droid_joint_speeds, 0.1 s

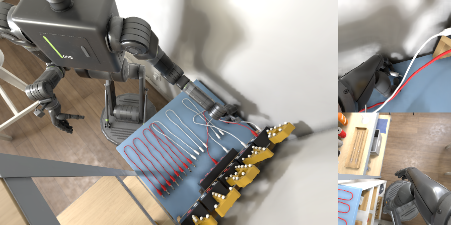R joints -14 8 -19 141 5 -101 90, 263 -88 122, 4 69 -72, 53 -62 -57, 96, tips 15 -12 123, 21 106 124, 4 106 125, -13 107 122, -28 104 102. L joints -14 22 53 80 -17 -72 109, 87 744 -3, 23 35 -91, 83 -56 0, 12, tips 18 -28 106, 17 -66 108, 6 -43 74, -10 -40 66, -22 -39 59. Torso joints 362. Base. Camera 449 380 940, -35 -1 -94, -11 99 3

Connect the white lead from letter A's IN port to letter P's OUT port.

[0.00, 0.00, 0.00, 0.00, 0.00, 0.00, 0.00, 0.00, 0.000, 0.000, 0.000, 0.000, 0.000, 0.000, 0.000, 0.000, 0.000, 0.000, 0.000, 0.000, 0.000, 0.000, 0.000, -0.12, -0.02, 0.00, 0.07, 0.13, 0.16, -0.15, 0.87, 0.000, 0.000, 0.000, 0.000, 0.000, 0.000, 0.000, 0.000, 0.000, 0.000, 0.000, 0.000, 0.000, 0.000, 0.000, 0.000, 0.000, 0.000, 0.00]
